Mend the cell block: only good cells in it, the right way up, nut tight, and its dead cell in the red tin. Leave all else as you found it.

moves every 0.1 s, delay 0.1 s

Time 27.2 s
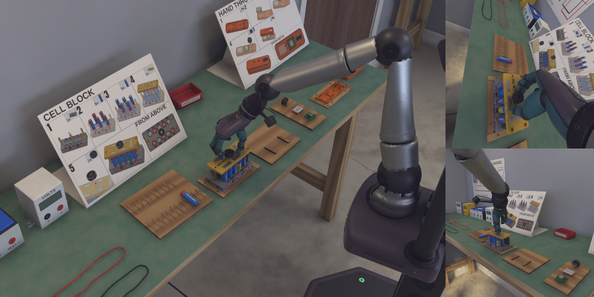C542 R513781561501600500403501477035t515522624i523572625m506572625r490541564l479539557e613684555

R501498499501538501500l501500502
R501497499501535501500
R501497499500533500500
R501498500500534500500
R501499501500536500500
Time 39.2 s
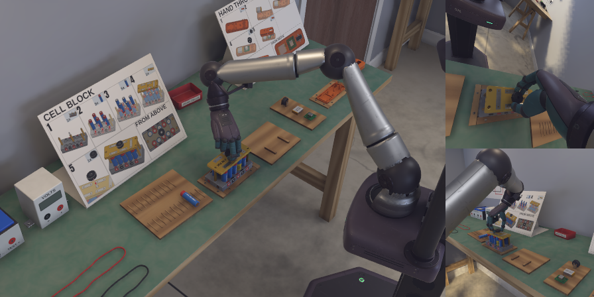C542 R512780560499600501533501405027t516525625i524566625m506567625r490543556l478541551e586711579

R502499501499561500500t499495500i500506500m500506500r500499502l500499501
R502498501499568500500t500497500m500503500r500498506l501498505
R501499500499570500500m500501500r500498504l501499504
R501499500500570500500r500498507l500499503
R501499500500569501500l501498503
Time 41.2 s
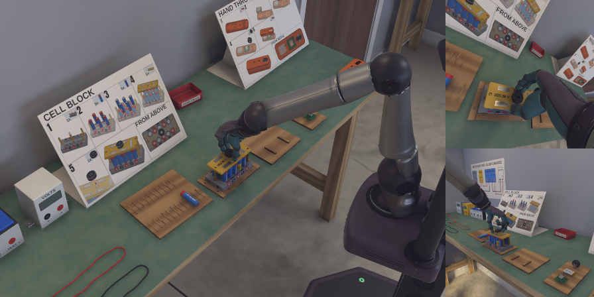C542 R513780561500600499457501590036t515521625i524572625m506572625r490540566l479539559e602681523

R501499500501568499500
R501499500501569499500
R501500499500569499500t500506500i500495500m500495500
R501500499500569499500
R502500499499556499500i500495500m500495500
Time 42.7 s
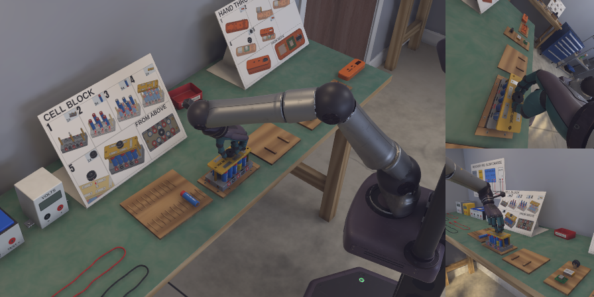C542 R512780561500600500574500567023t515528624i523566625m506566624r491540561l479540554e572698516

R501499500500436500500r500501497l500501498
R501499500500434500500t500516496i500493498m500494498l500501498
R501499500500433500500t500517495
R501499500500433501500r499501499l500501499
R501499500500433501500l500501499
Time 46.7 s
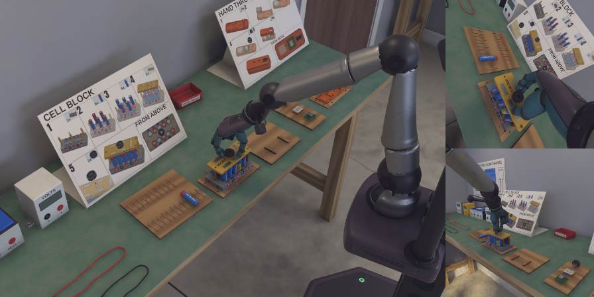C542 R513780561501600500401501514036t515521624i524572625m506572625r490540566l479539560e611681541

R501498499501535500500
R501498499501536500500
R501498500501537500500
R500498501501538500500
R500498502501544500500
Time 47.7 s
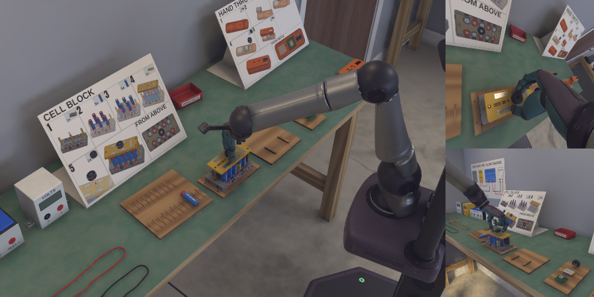C542 R512780561500600499508501600036t515521624i524572625m506572625r490540566l479539560e590687517

R501499499500569499500t500505500i500496500m500495500
R502499500500568499500
R502500499500556499500t500505500i500496500m500495500
R501500499500534499500t500504500i500496500m500496500
Rt500499500i500496500
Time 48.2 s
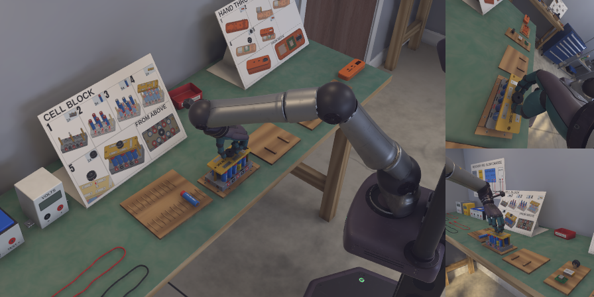C542 R512780561499600500580500560028t515525624i524568625m506567625r490540566l479539560e573698516

R502499500t500503499i500499500m500499499
Rt501510497i500498499m500496498r500500498l500500498
Rt501517495i499496498m499493497r500500497l501500497
R501499501499497500500t501517495i499494498
R502499501500491500500t501516496m499492497r500500497l501501497
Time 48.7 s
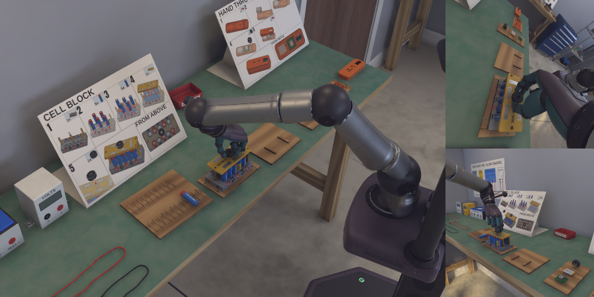C542 R512780560500600500584500554023t515527624i524566624m506566625r490540564l479539557e570700516

R502498501500477500500i499494499r500500497
R502498501500459500500l500500498
R501498501500444500500r500500497l500500498
R501499501500436500500t500515496l500500498
R501499501500434500500
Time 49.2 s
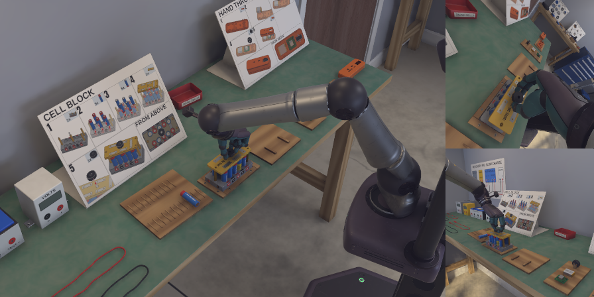C542 R512780561500600499546500589023t516527624i523565625m505565625r491540560l479540554e578694515

R501499500500434500500m501493498r500501498l500501498
R501499500500434501500
R502499500500433501500
R502499500500439501500r499501498l500501499
R502499500500449501500
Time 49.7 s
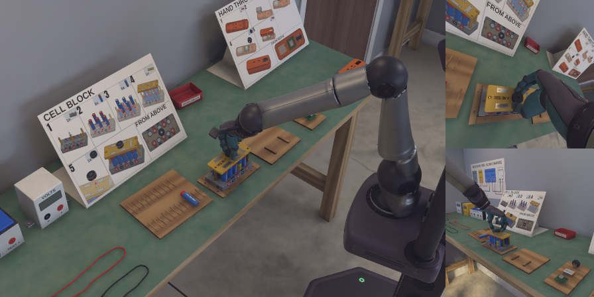C542 R512780561501600499450501586023t515527624i523565625m507565625r491541558l479541552e600682521

R501499500500458501500
R501499500500463501500r500502499
R501499500500465501500
R501499501500466500500
R501499501499467500500
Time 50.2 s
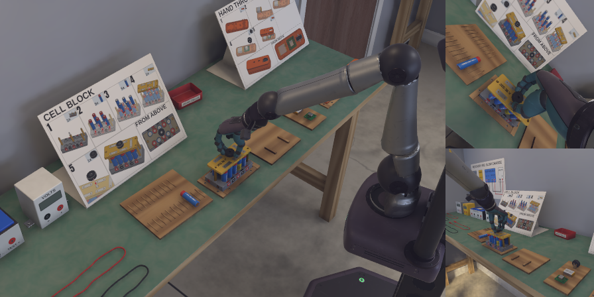C542 R513780561501600501409501540023t515528624i523566625m507566625r490543556l478542551e609680529

R501499501499466500500
R501500500499462500500
R501500500500457501500
R501499500499453501500
R501499500499446501500e493520558
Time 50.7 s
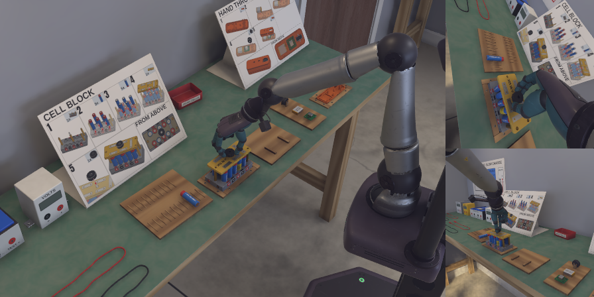C542 R512780561501600501401501485023t515528624i523565625m507565625r490543556l478542551e611681544

R501499500499439500500
R501499500499435500500
R501499500499434500500
R501500500500433500500
R501500500500433500500
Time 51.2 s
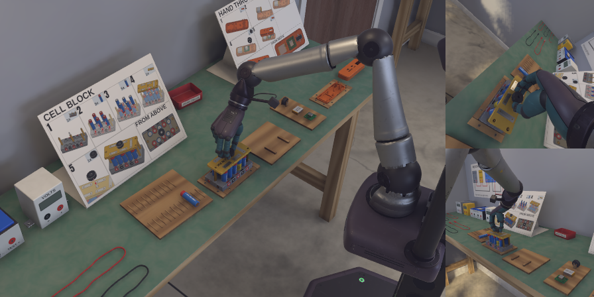C542 R512780561499600500452500412023t514528624i523565625m507565625r490543556l478542551e604693569

R501501500500433500500
R501501501500437499500
R501501500501456499500
R501501500501477498500
R502500500
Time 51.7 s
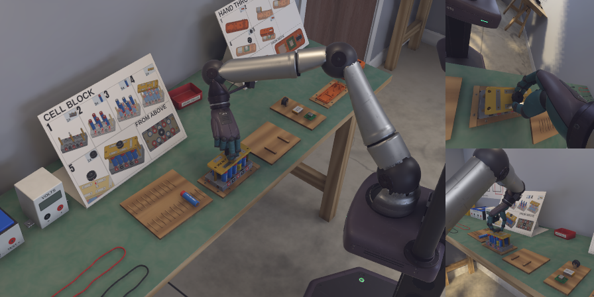C542 R512780561499600499536500407023t514528624i523565625m507566625r490543556l478542551e586709578

hold
hold
hold
hold
R501500499m499491496
hold
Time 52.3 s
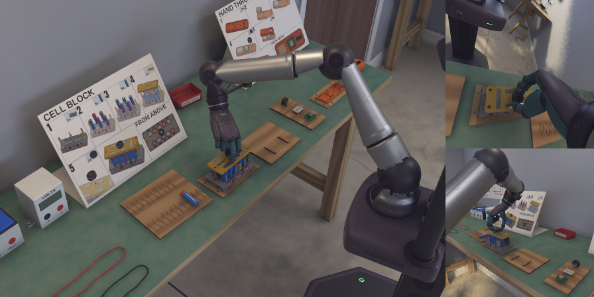C542 R512780561500600500539500408023t514528624i523565625m506566625r490543556l478542551e584710577

hold
R501498499
R501496499
R501493500
R501492500
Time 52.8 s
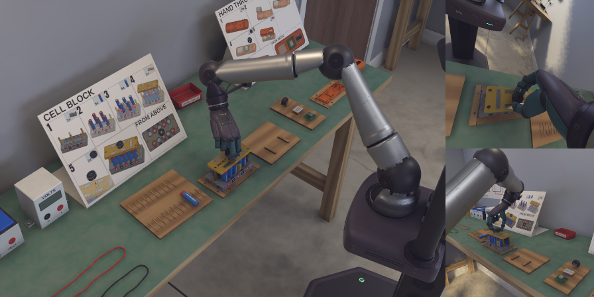C542 R512779561500600500539500408023t514528624i523565625m506565625r490543556l478542551e584710577

R501493500
hold
hold
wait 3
R499495502500504501500
R497491504500508501500
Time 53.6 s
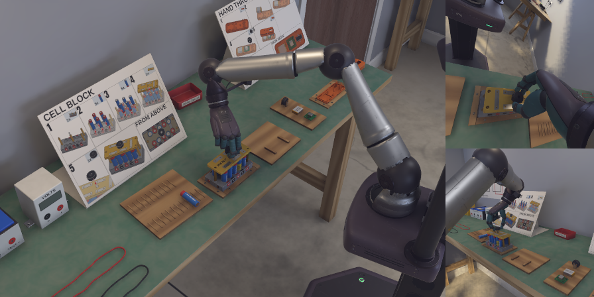C542 R512777561500600500539500408023t514528624i523565625m506565625r490543556l478542551e584709577

R492491508500515500500
R487495511500523500500
R479498518500535500500
R474500523500545500500t502514496i499494498m500493497
R471500525500550500500
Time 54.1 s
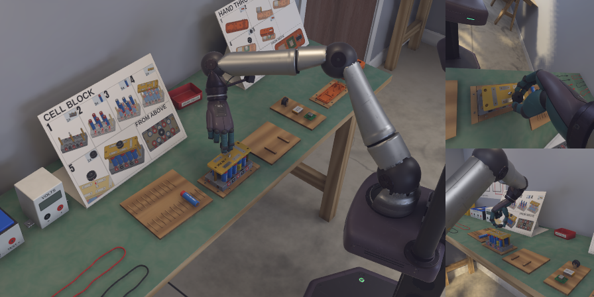C542 R508775564500600500513500401022t514528624i523565625m506565624r490543556l478542551e586709577

R472502524500550501500
R475506522500549501500
R478511520501548501500
R481519517501547501500
R484526514501546501500
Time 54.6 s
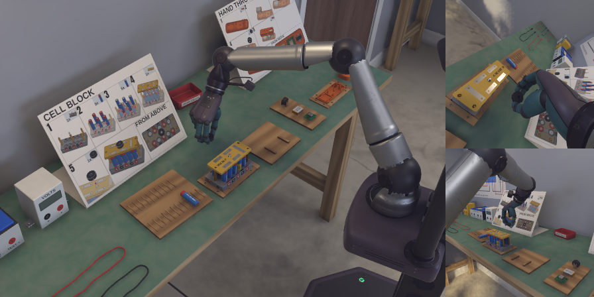C542 R495778575501600500437501422022t515528624i523565625m506564624r490543556l478542551e591703575

R489536510500545501500
R494543506500543501500
R498543503501535501500
R500537501501526501500
R501527500501515501500
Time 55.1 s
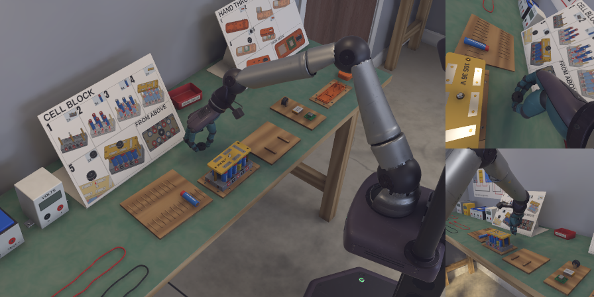C542 R491793579501600500405501470022t515528624i523565625m506564624r490543556l478542551e591700570

R501518499
R501510499
hold
hold
hold
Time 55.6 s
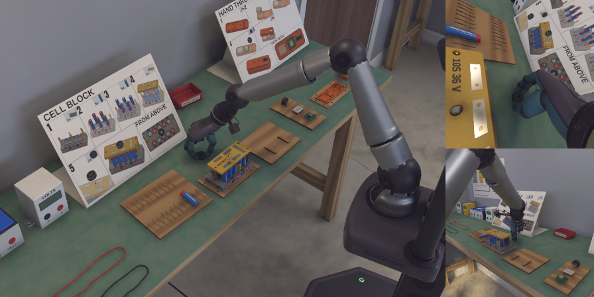C542 R490801579500600500402500483022t515528624i523565625m506564624r490543556l478542551e588700569

Rt500507498i500497499m500497499
Rt500499500i500499500m500499500
Rt500498500i500502500m500502500
Rt500496500i500504500m500504500
Rt500490500i500512500m500512500r500499502l500499501
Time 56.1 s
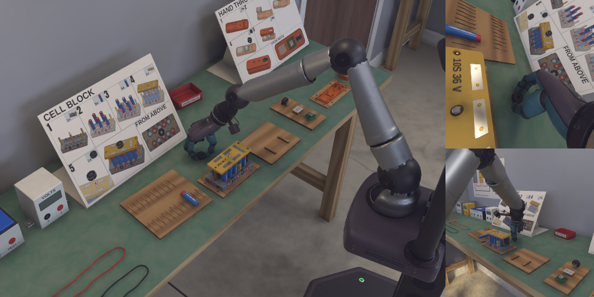C542 R490801579500600501402500482026t515525624i523567625m506566624r490543556l478542551e588700569

Rt500478500i500523500m500524500r500496503l501497503
Rt500481501i500519501m500520501r500499505l500498505
Rt500488500r500499503
Rm501503500r500501505l500500502
Rr500499505l501500502
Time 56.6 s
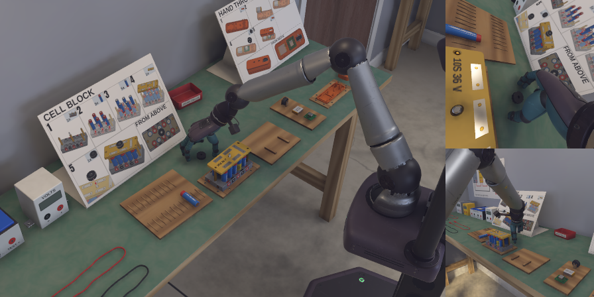C542 R490801579500600501402500482069t515505625i524589626m506589625r490541561l478539556e588700569

Rr500499505
Rr500500502
R501494500r500500501l500500502
R501486500
R502471500l500500502
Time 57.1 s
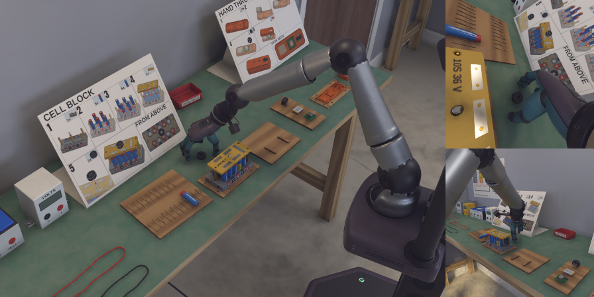C542 R490800579500600501402500482070t515504624i524589626m507589625r490540566l479539558e589700569

R502455499500501500500
R507445495500506500500
R514444489500515500500
R523455481500525500500
R531470474500534500500
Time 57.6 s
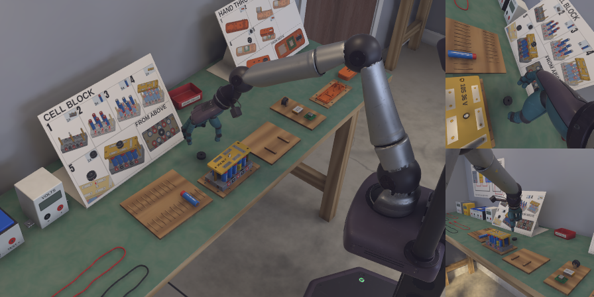C542 R494779576500600501400500497070t515504624i524589626m507589625r490540566l479539559e597688554

R535484472500538500500
R535492473500538500500
R532497475500535501500
R528502478500532501500
R524508481501527500500
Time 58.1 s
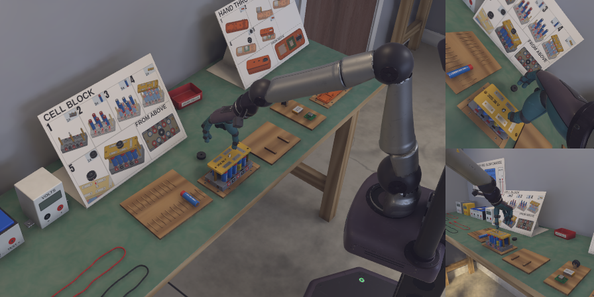C542 R507775565500600500411500545070t515504624i524589626m507589625r490540566l479539559e606681532

R517517487501519500500
R510524493501511500500
R505523498
R503518499t500506500i500496499m500495500
hold
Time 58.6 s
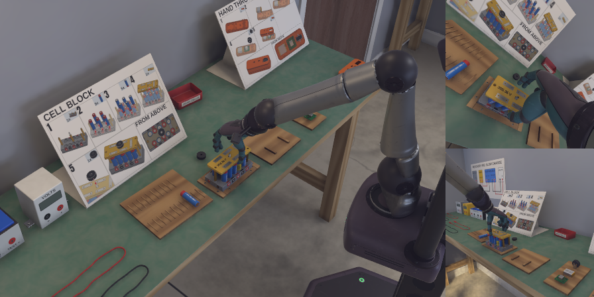C542 R512783561499600501423499564070t515505624i524589626m507589625r490540566l479539559e606680523

Ri500496500m500495500
R501500501t500505500i500494500m500495500
R501500501t500505500i500494500m500495500
Ri500495500m500495500
Ri500498500m500499500
Rt501512499i500495500m500496499r500500498l500500498
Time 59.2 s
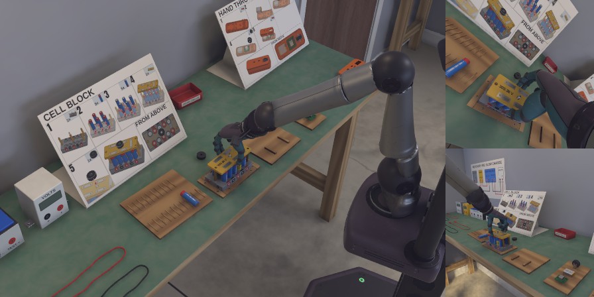C542 R512784560499600501423499564055t515512624i524581625m507582625r490540566l479539559e604681523

Rt501521497i499491499m499492498r500500497l501500497
Rt501522497i499490499m499490498
Rt501523496i499488499m499489498r500500497l501501497
Rr500500497
Rm500489498l500500498
Rr500500497l500500498
hold
